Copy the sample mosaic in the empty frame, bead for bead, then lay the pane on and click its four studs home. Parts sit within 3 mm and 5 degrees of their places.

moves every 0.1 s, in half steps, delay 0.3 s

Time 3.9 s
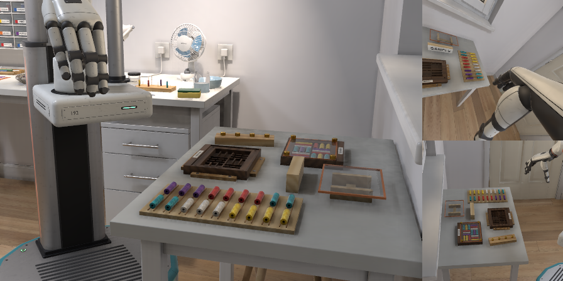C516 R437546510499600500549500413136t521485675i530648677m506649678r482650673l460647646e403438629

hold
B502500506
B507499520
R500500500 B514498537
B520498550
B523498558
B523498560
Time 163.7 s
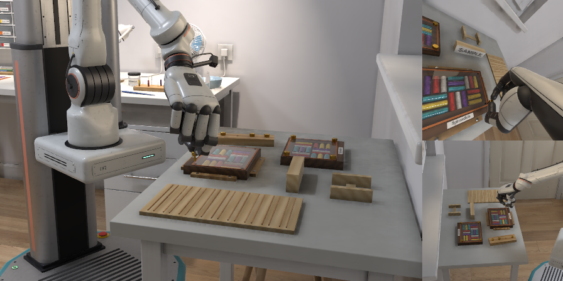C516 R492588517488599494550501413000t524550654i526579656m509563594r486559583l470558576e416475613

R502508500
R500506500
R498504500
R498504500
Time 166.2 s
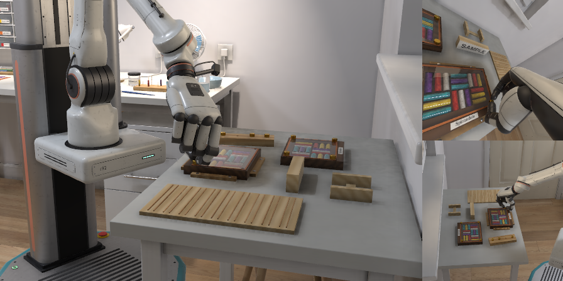C516 R493593517486599495550503413000t524550654i526579656m509564590r486561580l469560572e419476610

R519468574i499508500m500499507r500498506l500500504
R521480590500500500500t500498500m500500508r500498505l501498505
R521492592t500500501m500500509r500498509l502497508
R523498594502500500500m500499508
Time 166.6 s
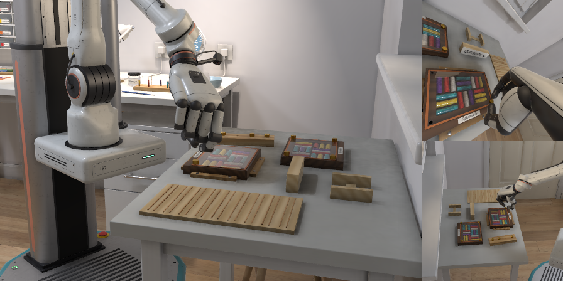C516 R494587525486599495550502413008t524545654i525585656m509563591r486560581l468559574e414475614

R523500594502500500500m500498506r500499507l501499505
R521502594502500500500m500500503r500500503
R521502594m500500502r500500502l500500502
R523500594
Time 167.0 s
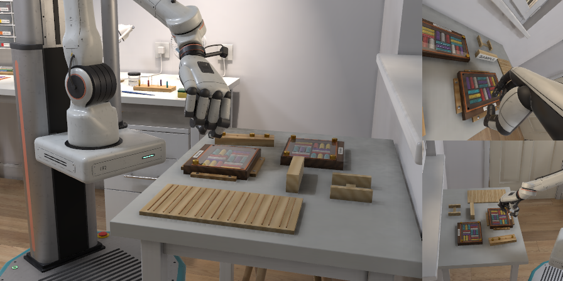C516 R499585545487599493550501413011t524544655i525589656m509562603r486557591l470556582e406476620

R523502594504500499500
R523508594
R521514588502500500500
R515522564
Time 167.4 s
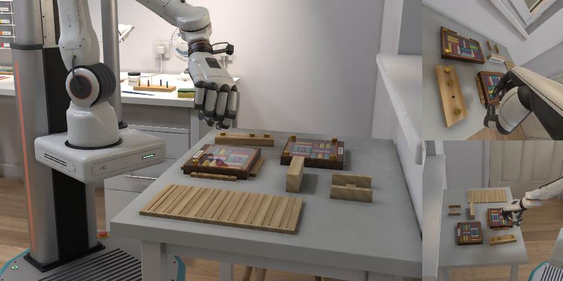C516 R504585565487599492549500413010t524544655i525589656m509562605r486557593l470556584e400476619

R509528537
R504520516
hold
R498500500
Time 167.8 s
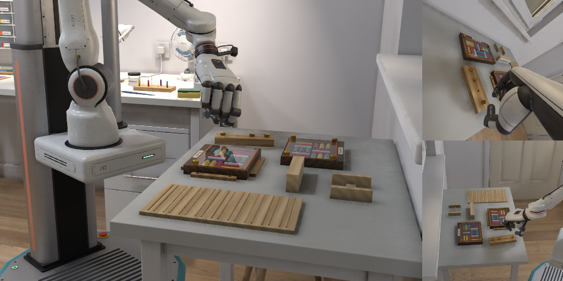C516 R508588582488599492549499413010t524544655i525589656m509562605r486557594l470556584e403476615

hold
hold
hold
hold
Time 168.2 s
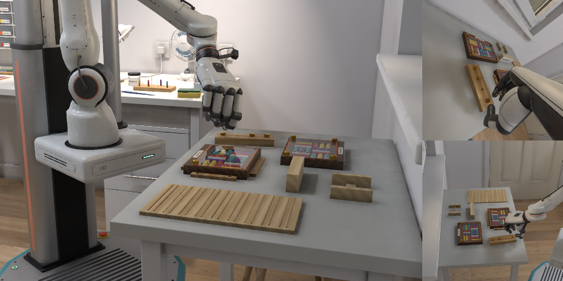C516 R508590583488599493549500413010t524544655i525589656m509562605r486557594l470556584e405476615

R500500498
hold
R498500498
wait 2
R504510497t500505500i500496501
R507520495
R507522495i500495500
R504514497t500503500i500494500
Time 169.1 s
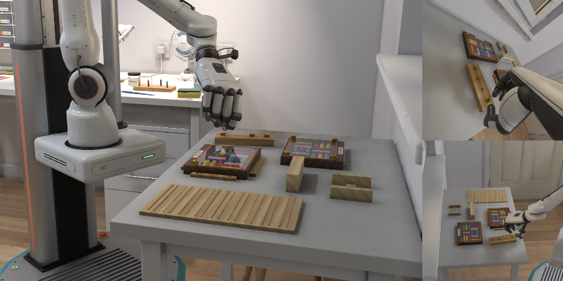C516 R508590583488599493549500413010t524544655i525589656m509562605r486557594l470556584e405476615

R500506498i501494500
Rt500503500i501495500
Rt500498500i500495500
Rt500500499i500499499
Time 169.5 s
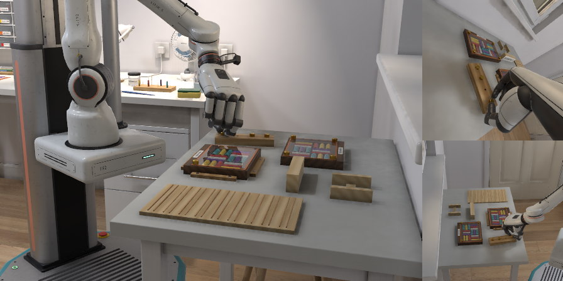C516 R509594582487599493549500413003t524549655i525584657m509562605r486557594l470556584e409475615

R498502500t500503498i500498498m500500496r500500496l501500497
Rt501504498m500499495
R498498500t501504499i501497499r500500496l501501496
R498490498m500500495r500500496l501501496
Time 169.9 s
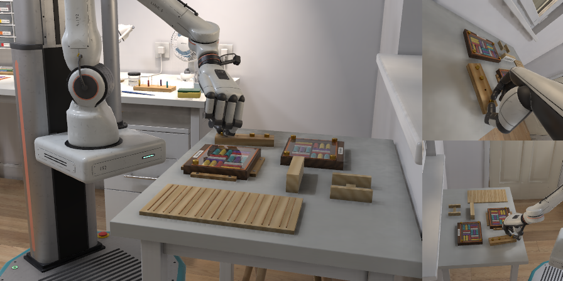C516 R509594582488599493549500413001t524548655i526579657m509562605r486557594l470556584e409475615

R500472498m500500496r500500496
R501456492m500500496r500501496l500501497
R504452459t500503499i500497499m500501497l500501498
R507460422
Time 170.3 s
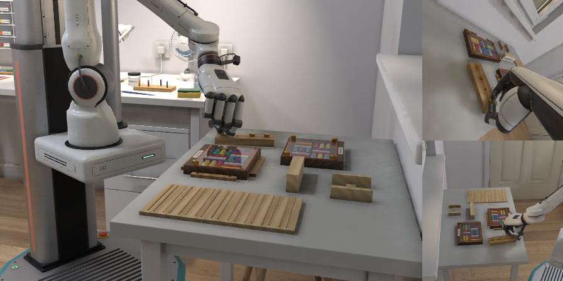C516 R509594582488599493549500413000t524550654i526579656m509561600r486557589l470557580e408475615

R510476400m500501498r499502498l500500499
R509492394
R509498396
R511498393
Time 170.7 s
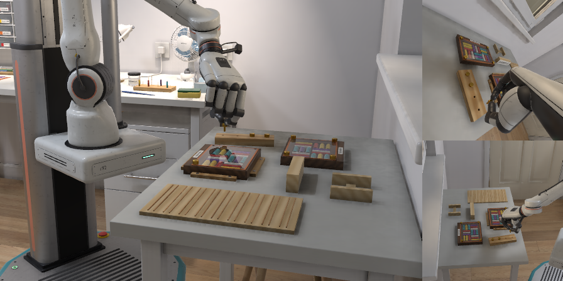C516 R511585573488599494550500413000t524551655i526578656m509562595r486558585l470558577e405476616

R511498393
R509500394
R509500394
R511500393
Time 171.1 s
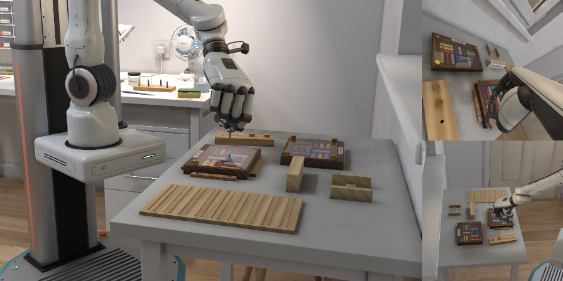C516 R513584550487599495549502413000t524551655i526578656m509562594r486559583l469558576e414475615

R511500393
R510504402
R506516426
R504528457
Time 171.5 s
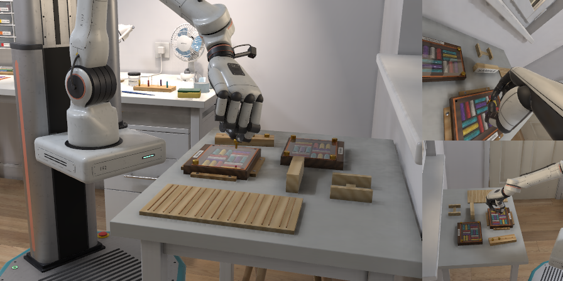C516 R516584527487599495549502413000t524551655i526578656m509562594r486559583l469558576e425476608

R501520482
hold
hold
hold
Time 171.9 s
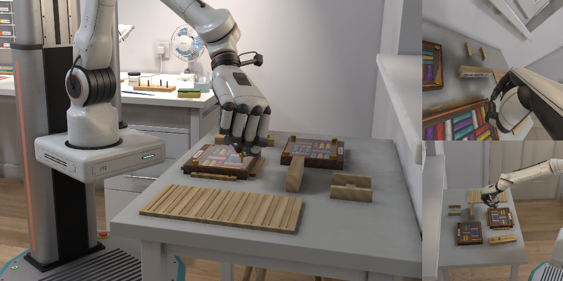C516 R518588511487599495549502413000t524551655i526578656m509562594r486559583l469558576e433479599

hold
hold
R498500498
R497502496
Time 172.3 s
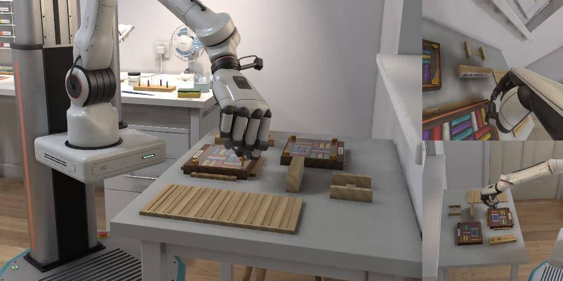C516 R518588510488599494549500413000t524551655i526578656m509562594r486559583l469558576e433479599

R498504498
R498504500
R498506500
R498506500
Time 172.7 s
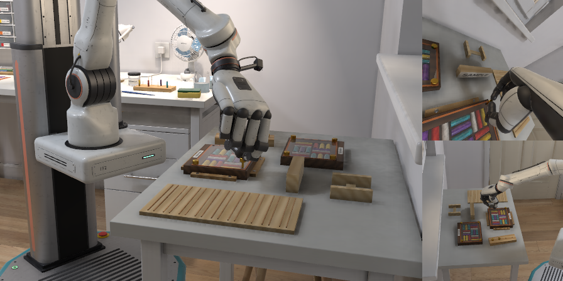C516 R518589509488599493549500413000t524551655i526578656m509562594r486559583l469558576e433479599

hold
hold
hold
hold
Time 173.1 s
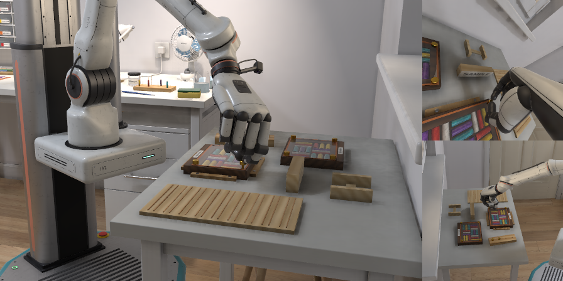C516 R518590509488599493549500413000t524551655i526578657m509562594r486559583l469558576e434479598

R498502500t501505498i501495498
R498506500t501508497i501493497m500501498r500501498l501501499
R498512500m500501497r500501497l500501498
R498512500t501509497i501492496m500501497l500501497
R498512500m500501498r500501498
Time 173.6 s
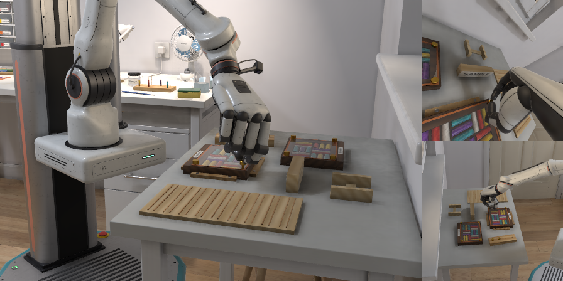C516 R518591509488599493549500413000t524551655i526578657m509562594r486559583l469558576e434479598

R498514500m500501498r500501498
R498520500
R498522502
hold
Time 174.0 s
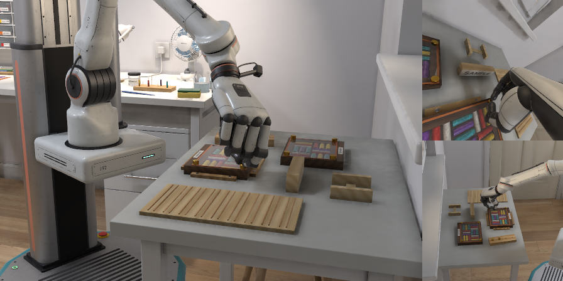C516 R518592509488599493549500413000t524551655i526578657m510564591r486560581l469559573e435479598

hold
R498512502t501507498i501495498
R498506502t500502499i500498499
R498504502t500499500i500501500
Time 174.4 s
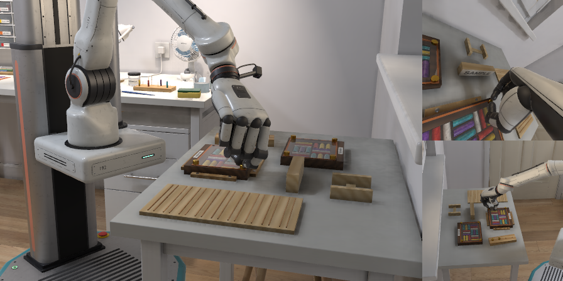C516 R518593509489599493549500413000t524550655i526578656m510564589r486561580l469559573e435479597

R498498502t500498500
R499482510t500497500i500502500
R501464522t500497500i499503500
R505460552t500494500i499507500m500499502r500499502l500499502
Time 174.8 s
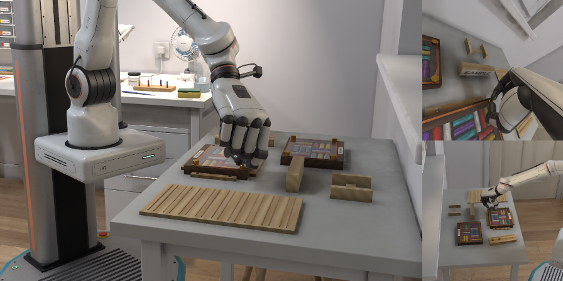C516 R518593509488599493549500413000t523550654i526578656m510564589r486561580l469559573e435479597

R510468581t501495500i499509500m500499508r500498506l500500504
R514482597t501497500r500498505l500499505
R514494599i500504500m499500509r500498509l502496505
R514500601m499499508l502497505
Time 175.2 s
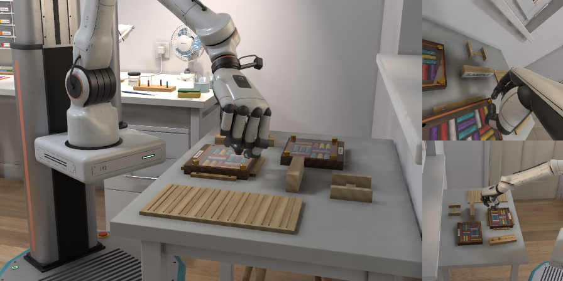C516 R519587515488599493549500413006t523546655i526582656m510564590r486561580l469559573e431478602

R512498601m499499507r500499507l501499505
R512500601m500500503r500500503l500501504
R514500601m500500502r500500502l500500503
R514500599r500500501
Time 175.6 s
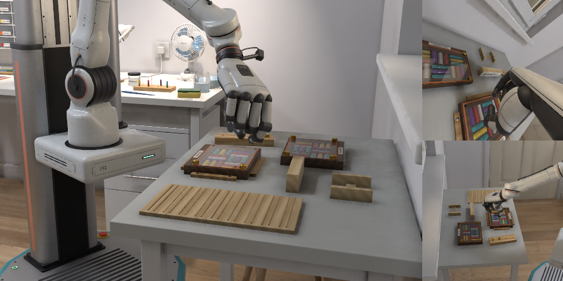C516 R522585537488599492549499413012t524543655i525590656m509563601r486557590l470555580e425476609

R514502601
R512506601
R511512593
R510522571
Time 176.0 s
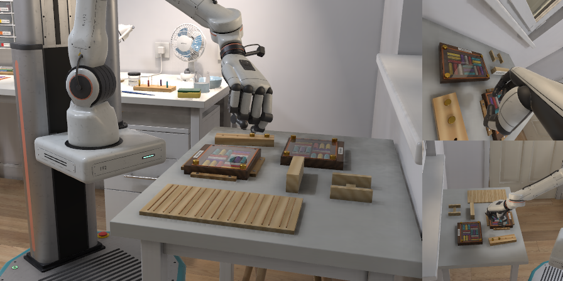C516 R525585558488599492549499413012t524543655i525590656m509562605r486557593l469555584e422476613

R506528542
R501520518
R499506504
hold
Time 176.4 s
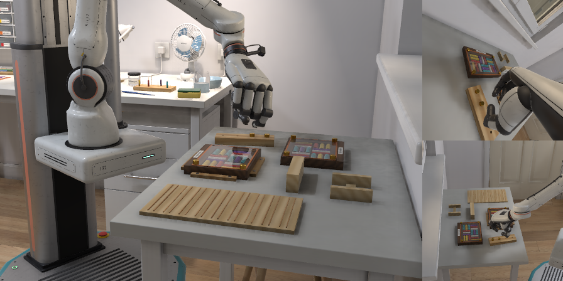C516 R527587578488599492549499413012t524543655i525590656m509562605r486557594l469555584e423476614

hold
R503510495t500503500i500498500
R507520493t500505500i500496500
R507522495
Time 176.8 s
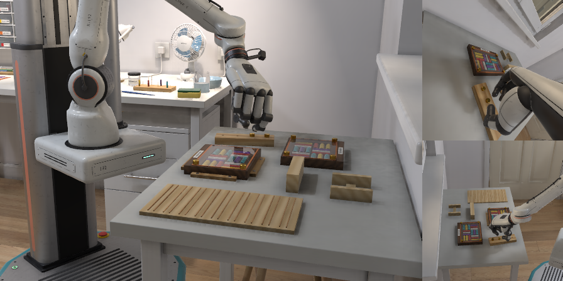C516 R528590580488599493549500413012t524543655i525590656m509562605r486557594l469555584e424476614

R504514497t500503500i500496500
R500506498t500502500i500496500
Rt500502500i500495500
Rt500503500
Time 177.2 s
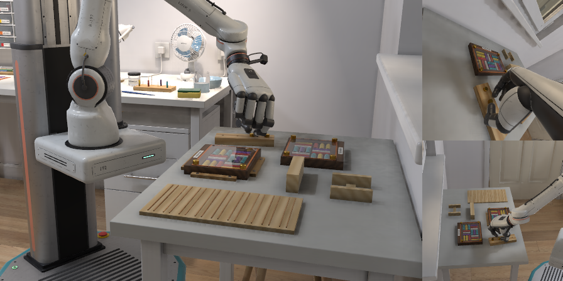C516 R529594579487599493549500413006t524547655i525587656m509562605r486557594l469555584e428476614

Rt500498500i500496500
Ri501495500
hold
R498498498i500495500
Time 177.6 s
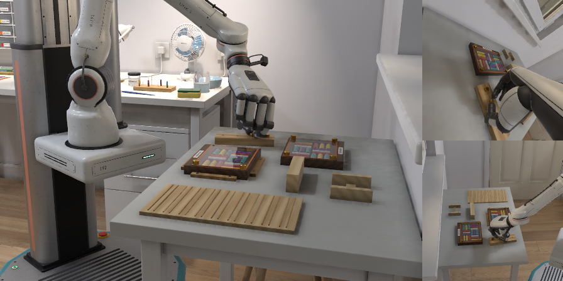C516 R529595579488599493549500413002t524549655i525583656m509562605r486557594l469555584e428476614

R498492498t500501500i499500500
R496472499t500504499i500499499m500500499r500500499l501500499
R491454495t500506499i500498499m500500496r500500496l501501496
R470452472m500500495
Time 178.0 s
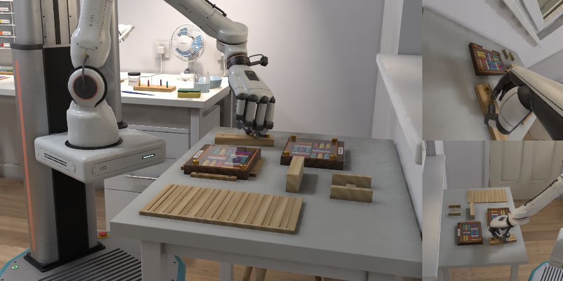C516 R529595579488599493549500413002t524547655i526579657m509562605r486557594l469555584e428476614

R442462448t500502501i500499501m500500502r500500502l500500502
R426476434t500504501i500497501
R422490432
R422500432t500505500
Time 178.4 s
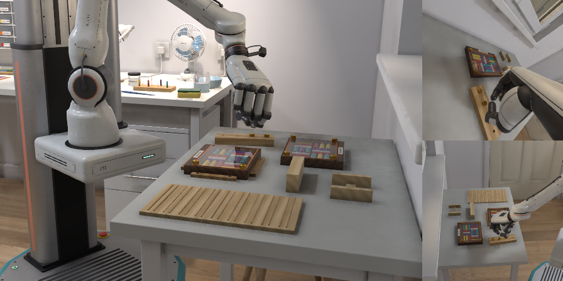C516 R527587577488599493549500413000t524552654i526577656m509562601r486557590l470556581e422476614

R426506436t500505500
R445518451t500502499i500497499m500501500r500500499l500500499
R467528470t501502498i501496498m500500496r500500496l500500497
R486520488m500500495l501500496
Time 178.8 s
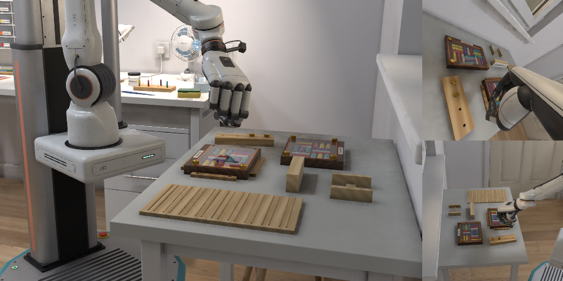C516 R510584562488599494550501413000t524556655i526575657m509561605r486557594l470556585e407476617

R495508497t500502499m500500495r500500496l501501496
Rm500500496r500501496l501501497
Rl500501498
R500496502i500498499
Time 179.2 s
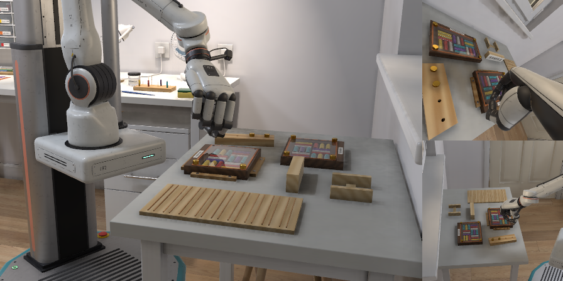C516 R502588554488599494549501413000t525556654i527574657m509562601r486557591l470556582e404476619

R507486509t500498499i500503499m500500501r500500501l500500501
R519478518t500491501i499511500m500500503r500500503l500500502
R540482537t500487502i498515500m500498505r500499506l500500504
R557494557t500489500i498513500m500499505r500499504l500500502
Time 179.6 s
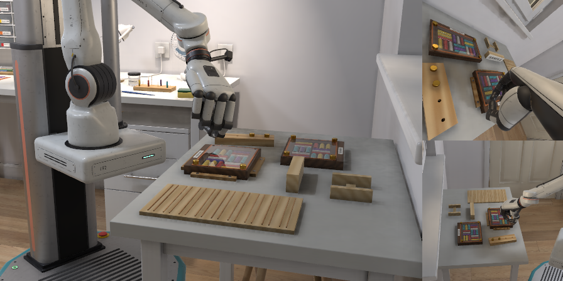C516 R502588555488599493549500413000t524556655i527574657m509562598r486558587l470557579e404476619

R564498564m499500503r499500503l500500502
R564502566t500499499m499501502l500499502
R564506566m500501502r500500501
R559512560l501499501
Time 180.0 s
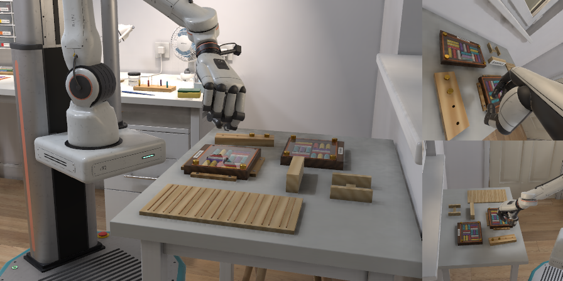C516 R510585563488599493549500413008t524545656i525588656m509560603r486557593l469557582e407476617

R542522542
R524528525
R509518509
hold
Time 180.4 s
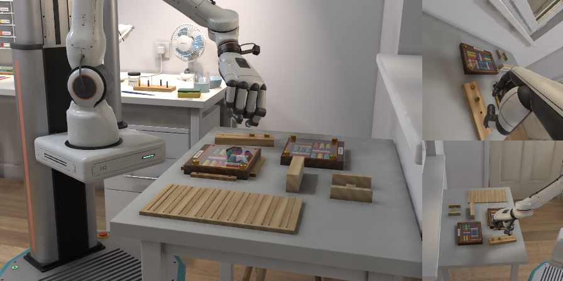C516 R524586577487599492549499413011t524544655i525591656m509561605r486557594l469556584e420475614

R498498498
hold
R498500498t500502500i500498500
R503510495t500504500i500496501
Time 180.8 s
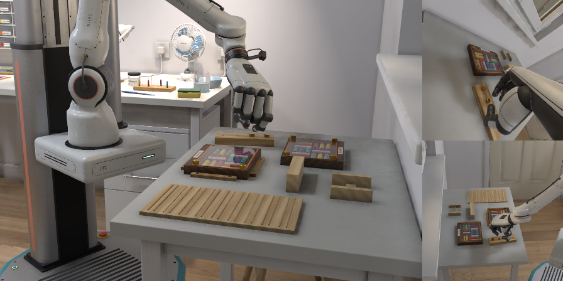C516 R528590580487599493549500413011t524544655i525591656m509562605r486557594l470556584e425476614

R507520495t500504500
R505520495t500503500i500496500
R502514498t500502500i501495500
Rt500502500i501495500
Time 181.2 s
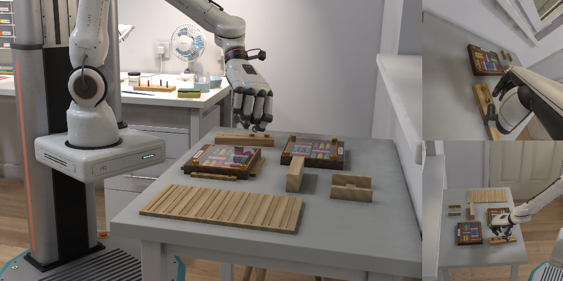C516 R528591580488599493549500413009t524545655i525589657m509562605r486557594l470556584e425476614

Rt500503500i501495500
Rt500503500i500495500
Rt500504500i500495500
Rt500500499i500499499
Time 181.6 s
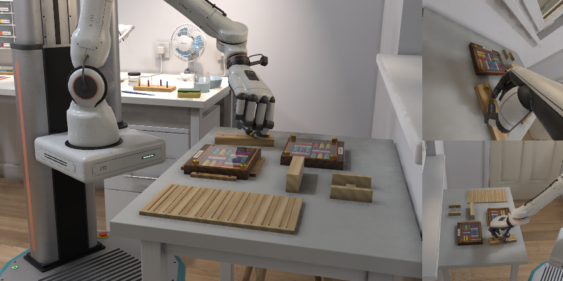C516 R529594579488599493549500413003t524549655i526584657m509562605r486557594l470556584e428476614

Rt501502498i501498498m500500496r500501496l500500498
Rm500499495r500500496l501500496
R498500498t500503499i500497499r500500496
Rm500500495r500500496l501501496
